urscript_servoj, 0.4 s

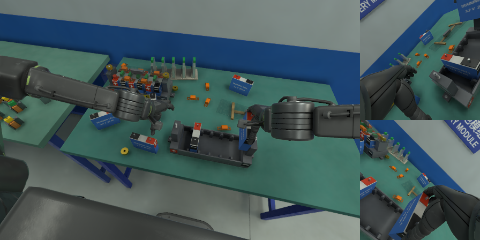R joints 108 48 -122 136 46 -71 100, 436 -140 1041, 1 0 -100, 100 0 1, 81, tips 14 -14 102, 18 96 101, 4 95 104, -10 88 102, -24 87 86. L joints 99 54 -125 131 34 -51 84, 441 146 980, -1 -4 -100, -95 30 0, 81, tips 13 23 96, 18 -101 96, 3 -102 98, -11 -102 94, -24 -98 77. Torso joints 808. Base. Head 12 55. Camera 124 15 1468, 56 12 -82, 21 -98 0
servoj([1.8868, 0.8369, -2.1206, 2.3816, 0.7961, -1.2408, 1.7500]) # right
rq_move(0) # right
set_thumb([0.014, -0.014, 0.102]) # right
set_index([0.018, 0.096, 0.101]) # right
set_middle([0.004, 0.095, 0.104]) # right
set_ring([-0.010, 0.088, 0.102]) # right
set_little([-0.024, 0.087, 0.086]) # right
servoj([1.7247, 0.9464, -2.1801, 2.2798, 0.5987, -0.8982, 1.4591]) # left
rq_move(0) # left
set_thumb([0.013, 0.023, 0.096]) # left
set_index([0.018, -0.101, 0.096]) # left
set_middle([0.003, -0.102, 0.098]) # left
set_ring([-0.011, -0.102, 0.094]) # left
set_little([-0.024, -0.098, 0.077]) # left
set_torso([0.808])
set_base([0.000, 0.000, 0.0000])
set_head([0.2105, 0.9586])

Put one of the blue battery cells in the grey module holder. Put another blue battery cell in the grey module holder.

servoj([1.7406, 0.8008, -2.1871, 2.3377, 0.6039, -1.2244, 1.8384]) # right
set_thumb([0.012, 0.008, 0.105]) # right
set_index([0.016, 0.066, 0.107]) # right
set_middle([0.005, 0.076, 0.105]) # right
servoj([1.7425, 1.3381, -2.1802, 2.1165, 1.1171, -0.5420, 0.4141]) # left
set_thumb([0.013, 0.024, 0.096]) # left
set_index([0.018, -0.102, 0.096]) # left
set_ring([-0.010, -0.101, 0.095]) # left
set_base([0.000, 0.000, -0.0002])
set_head([0.2132, 0.9589])
